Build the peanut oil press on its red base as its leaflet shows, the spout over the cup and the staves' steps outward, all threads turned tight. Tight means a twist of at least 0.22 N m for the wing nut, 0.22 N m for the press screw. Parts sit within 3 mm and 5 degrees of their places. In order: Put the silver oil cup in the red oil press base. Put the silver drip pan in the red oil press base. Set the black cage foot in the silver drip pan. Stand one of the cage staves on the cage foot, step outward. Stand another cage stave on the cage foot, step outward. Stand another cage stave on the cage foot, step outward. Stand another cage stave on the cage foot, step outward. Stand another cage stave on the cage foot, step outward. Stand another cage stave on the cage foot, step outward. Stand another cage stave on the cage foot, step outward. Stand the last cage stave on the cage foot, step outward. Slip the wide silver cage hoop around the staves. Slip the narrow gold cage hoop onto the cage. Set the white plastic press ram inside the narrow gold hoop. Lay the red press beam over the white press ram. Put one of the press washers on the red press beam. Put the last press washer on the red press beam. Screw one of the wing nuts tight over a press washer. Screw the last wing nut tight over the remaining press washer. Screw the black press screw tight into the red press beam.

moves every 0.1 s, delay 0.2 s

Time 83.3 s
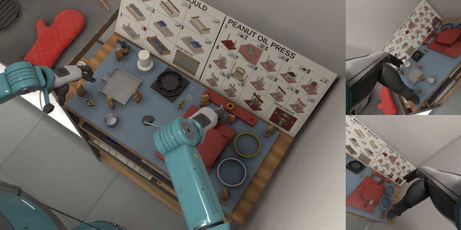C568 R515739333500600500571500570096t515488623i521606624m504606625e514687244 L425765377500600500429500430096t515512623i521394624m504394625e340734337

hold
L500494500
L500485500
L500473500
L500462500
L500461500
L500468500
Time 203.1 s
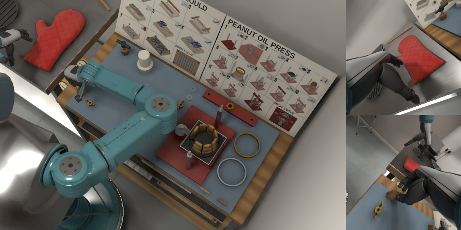C568 R410827412498600502422497563019t514530625i524564626m506564625e488765356 L353819445500600500458500409096t515512623i521394624m504394625e288805390

hold
Rt501505499i500495499m500498500
Rt501507499i500493499m500495500
Rt501506500i500494500
Ri500495500m500495500
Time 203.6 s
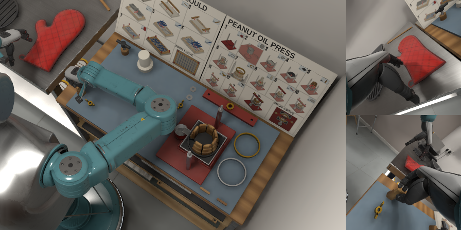C568 R410827412498600502422497563012t515534624i524560625m506562625e488765356 L353819445500600500458500409096t515512623i521394624m504394625e288805390

Rt500503500i500495500m500495500
Ri500494500m500495500
Rt500501500i499499500m501500500
Rt500506498i499498499m500499499
Rt501510497i498497498m500498498
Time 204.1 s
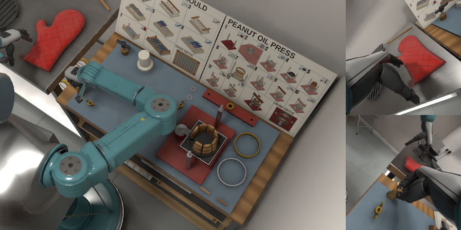C568 R410827412498600502422497563005t515535625i525555626m506556626e488765356 L353819445500600500458500409096t515512623i521394624m504394625e288805390

Rt501512496i499495498m499496498
hold
R500496500i499494498m500495498
R500491500e502492501
R501484499e504487500
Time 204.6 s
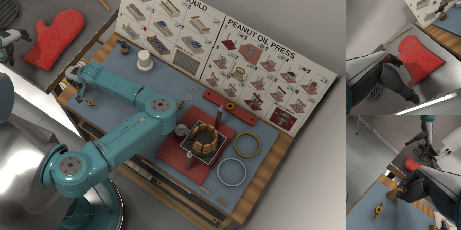C568 R410826412498600502422497563004t515538624i524556626m506557625e488765356 L353819445500600500458500409096t515512623i521394624m504394625e288805390

R504478497500499500500
R512477493500497500500
R522480488500495500500
R533486482500492500500
R541490477500490500500
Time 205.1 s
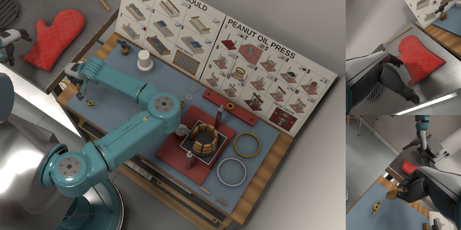C568 R415816409498600502420497560004t515537624i524556626m507557625e493757352 L353819445500600500458500409096t515512623i521394624m504394625e288805390

R545492474499489500500
R546493474499489500500
R546493475499489500500
R546493475499489500500
R546493474499489500500e510493463
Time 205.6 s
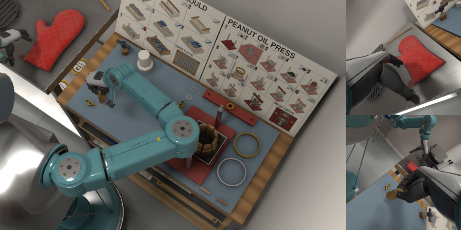C568 R438811396497600502410497543004t515537624i524556626m507557625e505754331 L353819445500600500458500409096t515512623i521394624m504394625e288805390

R546493474499489500500
R547493474499489500500
R547493474499489500500
R547493474500489499500
R546493474500488499500
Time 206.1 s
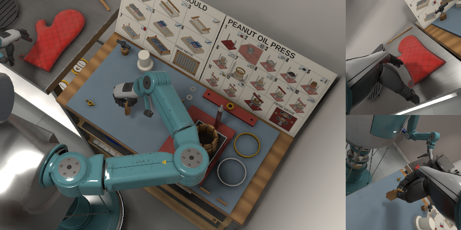C568 R462807383497600501403496525004t515537624i524556626m507557625e509752312 L353819445500600500458500409096t515512623i521394624m504394625e288805390

R546493474499488500500t502510497
R547493475499489500500
R547494475499489499500
R547494474499489499500e500493492
R547493474499489499500
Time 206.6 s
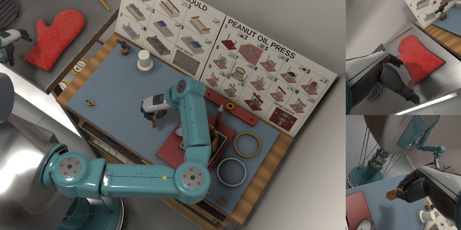C568 R487803369497600501400497504004t515537624i524556626m507557625e509750302 L353819445500600500458500409096t515512623i521394624m504394625e288805390

R546493475499489499500
R542495476499490499500
R535498480499492499500
R524505487499494499500
R514512493
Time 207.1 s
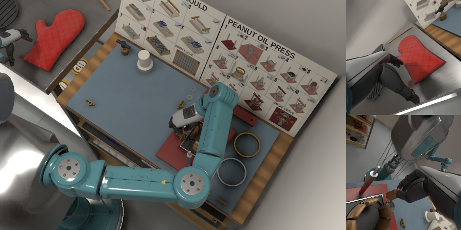C568 R510800356497600501401497486004t515537624i524556626m507557625e508749299 L353819445500600500458500409096t515512623i521394624m504394625e288805390

R506513497
R502508499
R500504500
R500501500
hold
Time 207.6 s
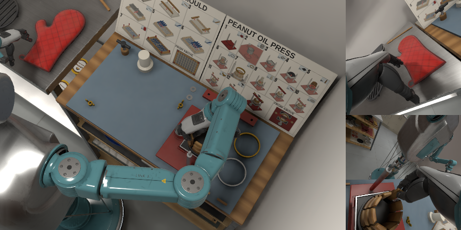C568 R512805355497600500401497484004t515537624i524556626m507557625e509750300 L353819445500600500458500409096t515512623i521394624m504394625e288805390

hold
R501500500
R502501500499501501500
R503502501499502501500
R504502501499502501500
R504502501499502501500
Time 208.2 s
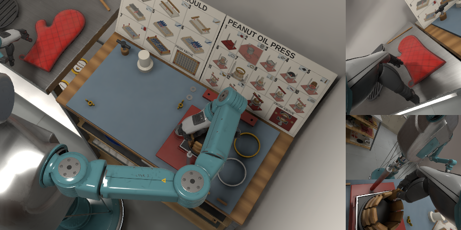C568 R513805355496600499401496485004t515537624i524556626m507557625e509750301 L353819445500600500458500409096t515512623i521394624m504394625e288805390

R503502501499503500500
R502502501500502500500
R501502500
R501502500
R500503500
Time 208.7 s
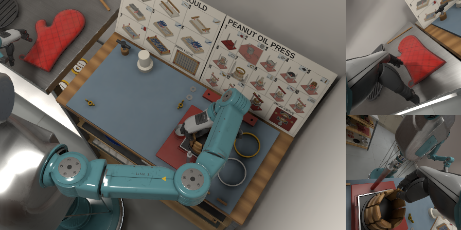C568 R514806355496600499401495489004t515537624i524556626m507557625e509750302 L353819445500600500458500409096t515512623i521394624m504394625e288805390

R500504500
R500504500
R500505500
R500505500
R500505500
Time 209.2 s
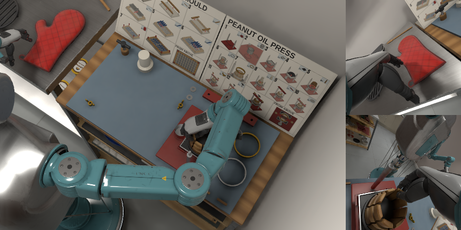C568 R515808355496600499401496489004t515537624i524556626m507557625e509751302 L353819445500600500458500409096t515512623i521394624m504394625e288805390

R500505500
R500504499
hold
R500501500
hold
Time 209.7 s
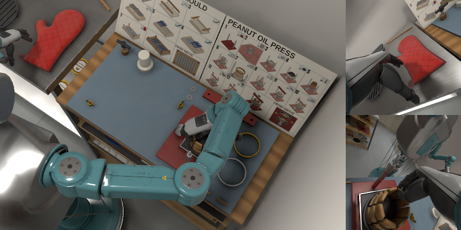C568 R514810355496600499401496489004t515537624i524556626m507556625e509751302 L353819445500600500458500409096t515512623i521394624m504394625e288805390

hold
R500500500t501505499i499497499m500497499
Rt499500500i500499500m500499500
R500499500t500499500i500501500m500501500
Rt500499500i500502500m500502500
R500497500t500498500i500503500m500503500
R500494500t500498500i500503500m500503500
R500490500t500497500i500504500m500503500
R500487500
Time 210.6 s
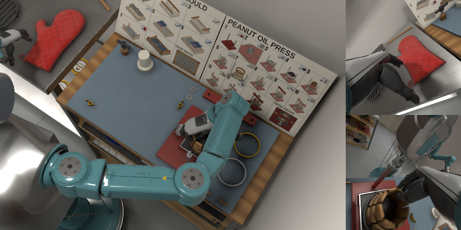C568 R514809355496600499401496489010t515534625i524559626m507560625e509751302 L353819445500600500458500409096t515512623i521394624m504394625e288805390

R500487500
R500489500
R500492500
R500495501
hold
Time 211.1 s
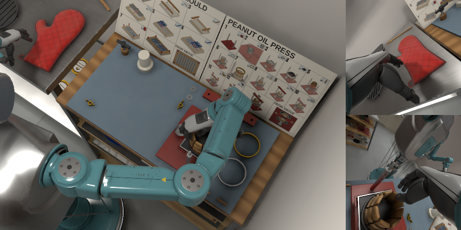C568 R515803355496600499401496489014t515532625i524562626m507562625e509750301 L353819445500600500458500409096t515512623i521394624m504394625e288805390

R500500500
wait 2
Rt502493501i499503500m499503500
Rt503490501i499506501
Rt503487502i499506501m499506502
Rt502487501i499506501m499506502
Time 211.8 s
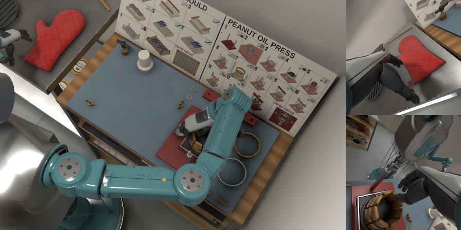C568 R515802355496600499401496489022t517527625i524564626m506564625e509750301 L353819445500600500458500409096t515512623i521394624m504394625e288805390

Rt501487501i499506501m499506502
Rt500488500i499506501m499506502
Rt499488499i499506500m499506501
Rt499488499i498506500m500506501
Rt499489498i498506500m500506501
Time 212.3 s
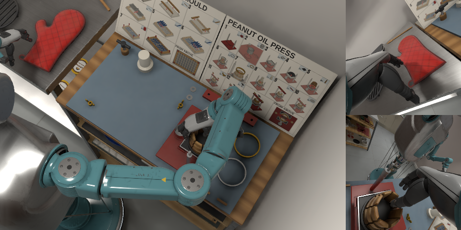C568 R515802355496600499401496489053t518506626i522575627m504574629e509750301 L353819445500600500458500409096t515512623i521394624m504394625e288805390

Rt499491499i499506500m500506501
Rt499493499i500506500m500506501
Rt499495499i500506500m500506501
R500498500t499490497i501516498m500517500
R501490499500501500500i501516498m500516500
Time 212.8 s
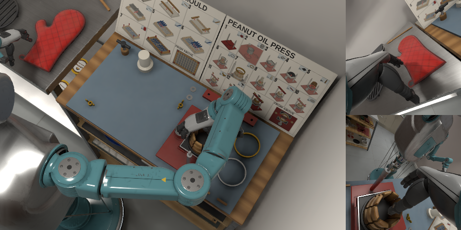C568 R515802355496600499401496489073t516494625i521583628m505582630e509750301 L353819445500600500458500409096t515512623i521394624m504394625e288805390

R502482498500503500500i501516497m500515499
R505483494501508500500i501516495m500513497
R509491488501514500500i501513496m500512497
R515500482501521499500m500511496
R518506478502527499500i500504499m500511496
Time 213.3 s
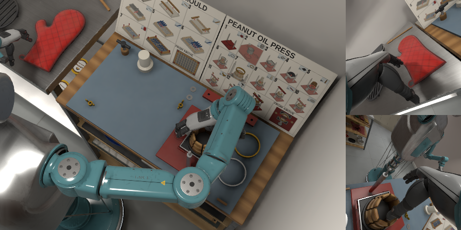C568 R517796353496600500400496500096t515486622i522609622m504606628e508748297 L353819445500600500458500409096t515512623i521394624m504394625e288805390

R519508476502529499500i500504498
R520508475502530498500
R520508475502530498500
R519508476501529498500
R519507476501529498500
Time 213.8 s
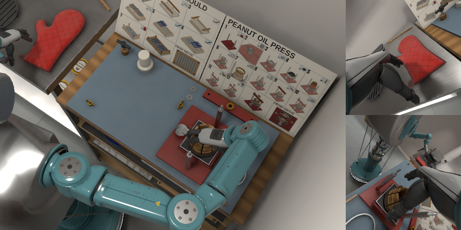C568 R527800340500600504414498550096t515485622i522612622m504617624e503746278 L353819445500600500458500409096t515512623i521394624m504394625e288805390

R520508476501529498500e485499471
R520508476501530497500
R519508478501530497500
R519508484500529497500
R518508494500529497500
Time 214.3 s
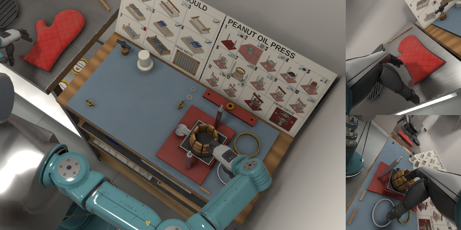C568 R538804328506600504452499588096t515485622i522612622m504617624e495745264 L353819445500600500458500409096t515512623i521394624m504394625e288805390

R518509506500528497500
R517511514500527498500
R513521516500522498500
R509532514500516498500
R505543509500509499500
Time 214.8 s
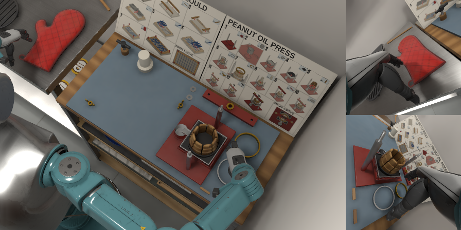C568 R547813331511599499503501600096t515485622i522612622m504617624e493743262 L353819445500600500458500409096t515512623i521394624m504394625e288805390

R502550504
R501546501500501499500
R500537500
R500524500
R500512500
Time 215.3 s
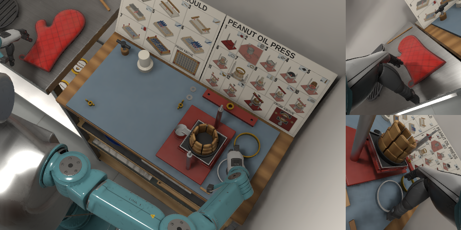C568 R548833333512599498509501600096t515485622i522612622m504617624e498747269 L353819445500600500458500409096t515512623i521394624m504394625e288805390

R500504500
hold
hold
R500508500
R500516500499499500500
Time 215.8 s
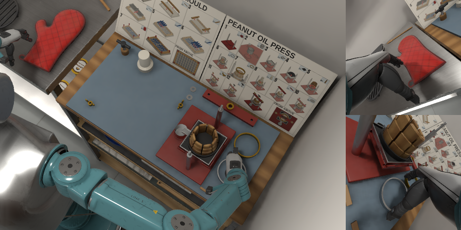C568 R548837333512599498509501600096t515485622i522612622m504617624e499748271 L353819445500600500458500409096t515512623i521394624m504394625e288805390

R500515500
R500509500500500500500
hold
hold
R500500500
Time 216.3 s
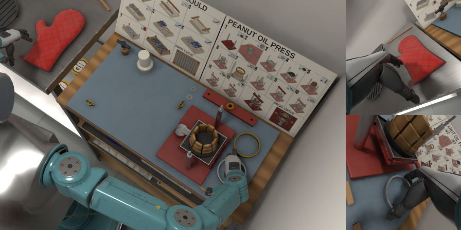C568 R548842333512599498508501600096t515485622i522612622m504617624e501750274 L353819445500600500458500409096t515512623i521394624m504394625e288805390

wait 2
Rt498516503i499496502m500488503
Rt498523504i500494503m499483504
Rm499483503
Rt497518502i500495502m500483502
Rt495518502i500491503
Rt492518501i500489503
Rt492519501i500491503
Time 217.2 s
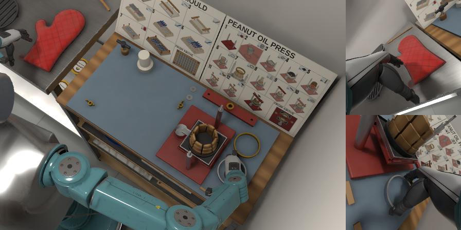C568 R548842333512599498508501600096t512495624i522608623m504607627e501749274 L353819445500600500458500409096t515512623i521394624m504394625e288805390

Rt496521502i500493502m500485501
Rt500522502i500495502
hold
hold
hold
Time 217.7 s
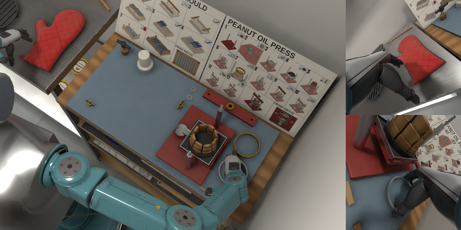C568 R548842333512599498508501600096t506494623i522607624m504607627e501749274 L353819445500600500458500409096t515512623i521394624m504394625e288805390

R500497500
R500491500
R500482500
R500472501
R500459500
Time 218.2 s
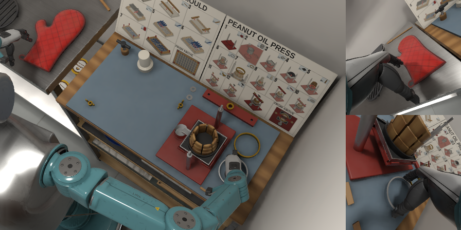C568 R548837333512599498508501600096t506494623i523607624m504607627e500748272 L353819445500600500458500409096t515512623i521394624m504394625e288805390

R500448500
R500443500
R500444500
R500452501
R498463502500499501500
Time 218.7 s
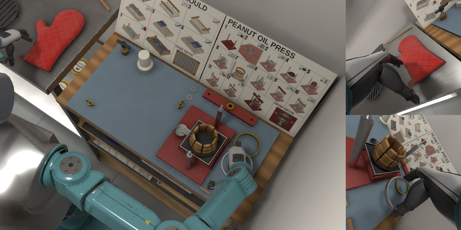C568 R548812333512599498508501600096t506494623i523607624m504607627e494742263 L353819445500600500458500409096t515512623i521394624m504394625e288805390

R492478509500497501500e498500498
R483490517500495500500e500502500
R472497526500492500500
R463499533501490500500
R458500535501489500500
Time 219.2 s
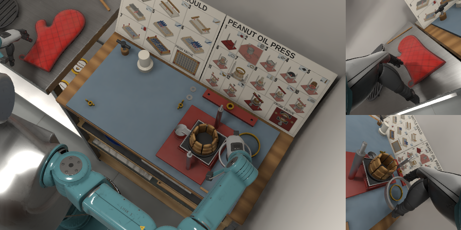C568 R541801339512599498501502600096t506494623i523607624m504607627e493741262 L353819445500600500458500409096t515512623i521394624m504394625e288805390

R458500534500489500500
R467501527500491500500
R478502519500494501500
R489504510
R496504504501499500500
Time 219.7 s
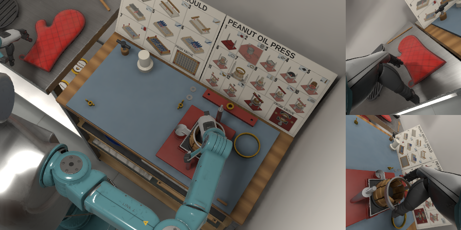C568 R523802355512599500484502599096t506494623i523607624m504607627e496742266 L353819445500600500458500409096t515512623i521394624m504394625e288805390

R499503500
hold
hold
hold
R501500500499500502500
R501501500499500504500
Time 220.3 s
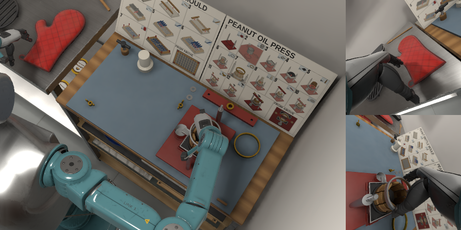C568 R522804355512599501483501599096t506494623i523607624m504607627e497742267 L353819445500600500458500409096t515512623i521394624m504394625e288805390

R502501500500500505500
R502501500500500505500
R501501500500500504500
R500502500
R500502500499500501500
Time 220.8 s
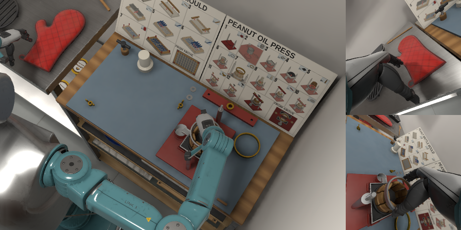C568 R523804355505600500483500599096t506494623i523607624m504607627e498743268 L353819445500600500458500409096t515512623i521394624m504394625e288805390

R500503500
R500503500
R500504499
R500505499
R500505500
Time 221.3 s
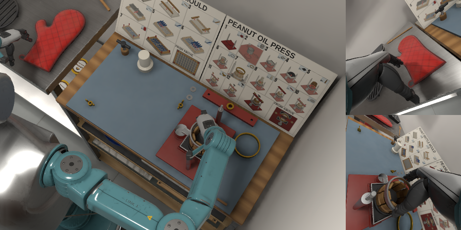C568 R522806355503600499483501599096t506494623i523607624m504607627e498743269 L353819445500600500458500409096t515512623i521394624m504394625e288805390

R500505500
R500505500
R500505500
R500504500
R500504500
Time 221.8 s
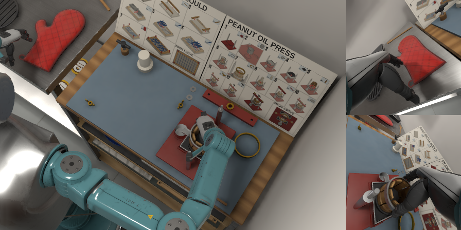C568 R522809355503600499483501599096t506494623i523607624m504607627e499743270 L353819445500600500458500409096t515512623i521394624m504394625e288805390

R500505500
R500505500
R499505500
R499505500
R500504500
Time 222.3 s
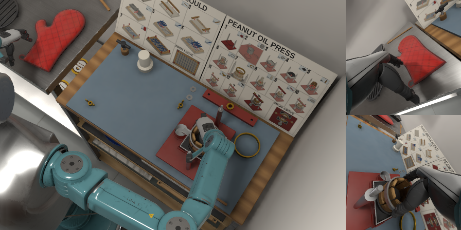C568 R523812355503600499483501599096t506494623i523607624m504607627e499744270 L353819445500600500458500409096t515512623i521394624m504394625e288805390

R500504500
R500505500
R500505500
R500505500
R499505500
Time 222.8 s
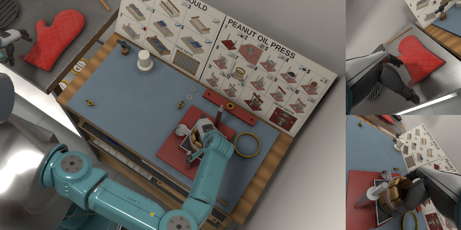C568 R523815355503600499483501599096t506494623i523607624m504607627e499744271 L353819445500600500458500409096t515512623i521394624m504394625e288805390

R500505500
R500504500
R500504500
R500503500
R500502499
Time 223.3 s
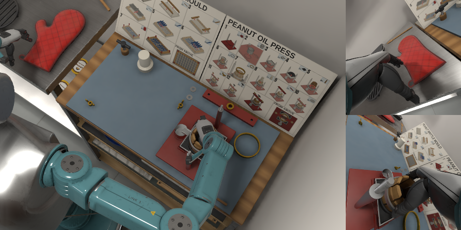C568 R522817355503600500483501599096t506494623i523607624m504607627e500744272 L353819445500600500458500409096t515512623i521394624m504394625e288805390

R500499500
hold
R500500500
hold
hold
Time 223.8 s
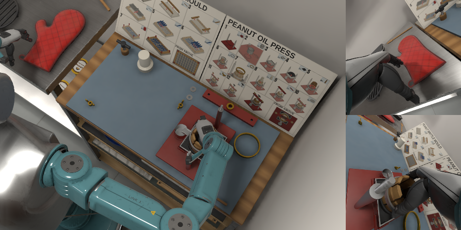C568 R522817355503600500483501599096t506494623i523607624m504607627e500744272 L353819445500600500458500409096t515512623i521394624m504394625e288805390

hold
R500500499t508492499i501508497m500507499
Rt512485496i501509496m500511498
Rt511485496m500512497
Rt505486495i501507497m500505499
Rt497493497i500501500m500497501
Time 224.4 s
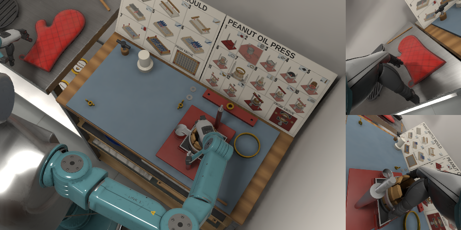C568 R522817355503600500483501599096t517482621i523613621m504616625e500744271 L353819445500600500458500409096t515512623i521394624m504394625e288805390

Rt495497498i500498501m500495501
Rt497500499i499497501
Rt500501500m500499499
Rt501502501i499500500
Rt501503502i499504498
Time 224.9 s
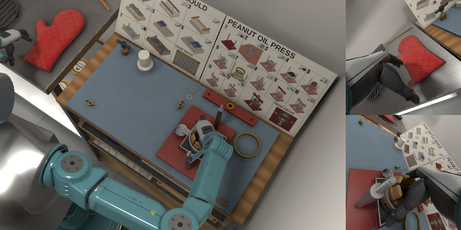C568 R522817355503600500483501599096t514477618i523611622m504613625e500744271 L353819445500600500458500409096t515512623i521394624m504394625e288805390

Ri499507497
Rt500501500i499507496
Rt499499499i500503498
R500499500t500498499i500498501
R500496500t501500500
